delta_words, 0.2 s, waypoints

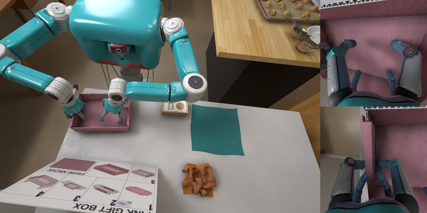R -365 709 322, -6 100 -1, 73 4 -69, 13, tips 0 -16 118, 11 0 116, 0 11 116, -16 0 118. L -204 700 325, -32 95 -2, 65 23 72, 100, tips 0 56 123, 57 0 123, 0 -57 123, -57 0 123. Base. Camera 1488, 4 88 47, 100 -5 0

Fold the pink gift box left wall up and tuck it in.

R left 2 down 13 tipleft 2 close 13t500504499i494500498m500495498r512500494 L right 1 down 10 tipleft 1 open 2t500501500i500500500m500500500r500500501 B500500500
